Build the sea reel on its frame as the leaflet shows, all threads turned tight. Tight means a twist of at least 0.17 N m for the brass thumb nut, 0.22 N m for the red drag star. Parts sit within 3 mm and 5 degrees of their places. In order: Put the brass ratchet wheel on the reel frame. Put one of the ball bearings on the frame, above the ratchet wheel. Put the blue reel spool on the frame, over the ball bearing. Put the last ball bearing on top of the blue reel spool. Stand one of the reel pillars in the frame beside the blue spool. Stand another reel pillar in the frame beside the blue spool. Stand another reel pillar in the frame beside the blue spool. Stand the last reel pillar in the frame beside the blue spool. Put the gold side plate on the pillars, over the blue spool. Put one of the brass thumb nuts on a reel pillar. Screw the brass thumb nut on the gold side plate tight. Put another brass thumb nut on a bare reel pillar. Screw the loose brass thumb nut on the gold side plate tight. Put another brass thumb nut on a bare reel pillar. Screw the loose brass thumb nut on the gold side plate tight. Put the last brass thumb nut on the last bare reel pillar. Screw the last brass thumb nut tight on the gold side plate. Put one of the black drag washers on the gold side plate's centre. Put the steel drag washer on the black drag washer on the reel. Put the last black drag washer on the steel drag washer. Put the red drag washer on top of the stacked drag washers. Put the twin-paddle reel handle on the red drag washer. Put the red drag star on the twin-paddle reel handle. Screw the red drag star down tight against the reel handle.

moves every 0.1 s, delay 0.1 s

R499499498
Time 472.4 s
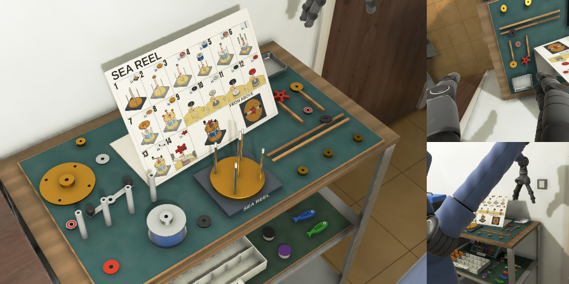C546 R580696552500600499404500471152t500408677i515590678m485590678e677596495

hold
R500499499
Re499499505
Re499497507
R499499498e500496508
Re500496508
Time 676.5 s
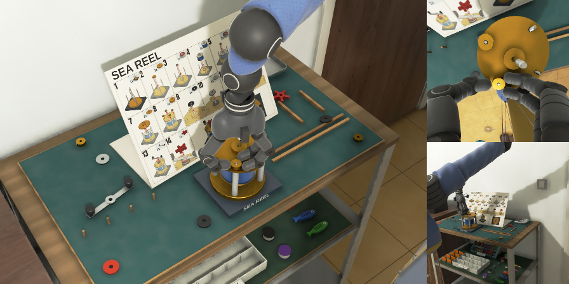C546 R512727446500600500594500534021t500477658i515520659m485521660e589598510

Ri500501501
Ri500501500
Rt500504501i500496500m500496501
Rt500505501i500495500
R500500499i500495500m500495500
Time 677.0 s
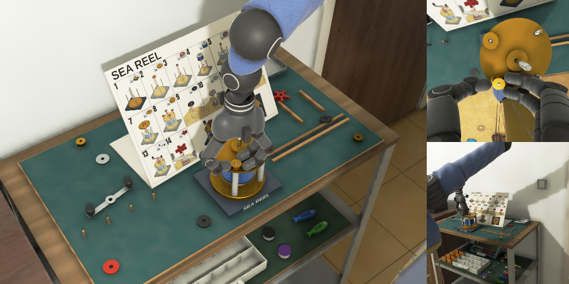C546 R512727446500600500592500538018t500479658i515519660m485519660e589598510

Rt500499500i500495500m500495500
Ri500500499m500495500
Rt500505497i500496498m500496498
Rt500512493i500492495m500492495
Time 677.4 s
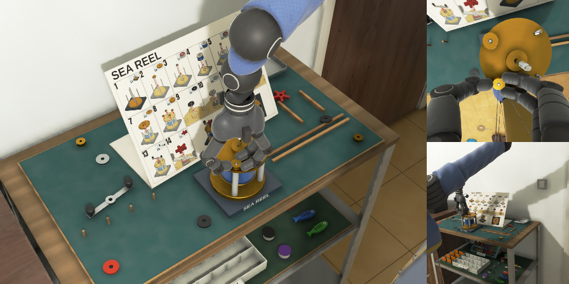C546 R512727446500600500593500538014t500479659i515516660m485515661e589598510

Rt500515492i500489495m500491494
R500499498t500511495i500491496m500493496
Rt500512495i500490496m500491496
Rt500513494i500489495m500489495
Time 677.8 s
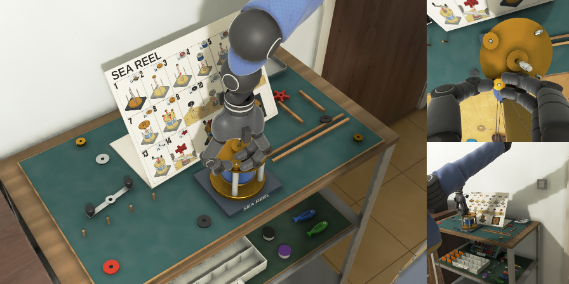C546 R512727446500600500592500538010t500482658i515515660m485515660e589598510

Rt500514493i500488494m500488494
R501499499500502500500t500515492i500487493m500487493
R501499499500512500500
R501499499500524500500
R501499499500529499500e500505502
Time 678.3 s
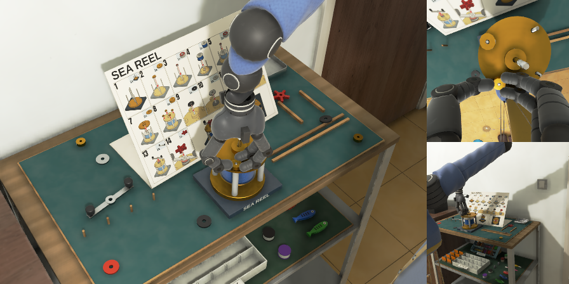C546 R512727446499600500598501522010t500482658i515514660m485515660e589599511

R501499499500530499500
R501499498501530500500
R501499498501528500500
R501499498500518500500
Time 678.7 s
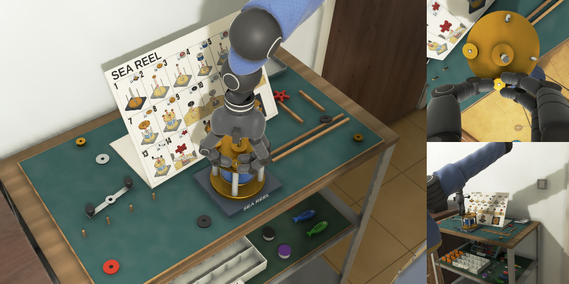C546 R512727446499600500598501480010t500482658i515514660m485515660e589601511

hold
R501499498500502499500
hold
hold
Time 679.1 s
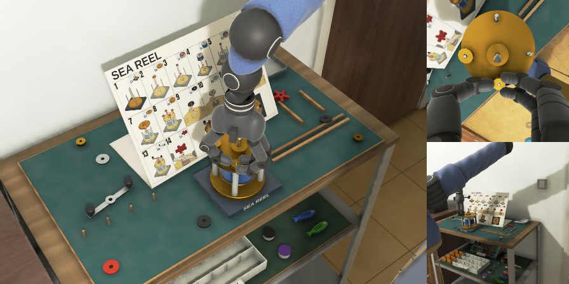C546 R512727446500600500597500474010t500482658i515514660m485515660e589602512

R501499498500512500500e500501500
R501499498500523500500
R501499498500528500500
R501499498500529499500
